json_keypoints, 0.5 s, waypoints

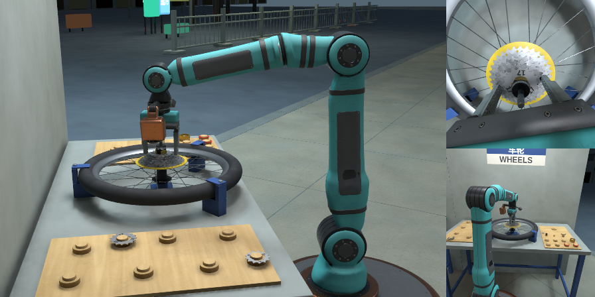R 602 -184 134, 0 0 -100, -92 39 0, 84. Camera 884 1357 601, -29 -92 -28, -95 30 0
{"arm": {"points": [602.2, -183.4, 254.4, 649.5, -203.6, 134.3, 554.1, -163.4, 134.6]}}

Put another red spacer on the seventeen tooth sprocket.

{"arm": {"points": [545.6, -276.3, 264.7, 593.1, -296.5, 144.6, 497.6, -256.2, 144.8]}}
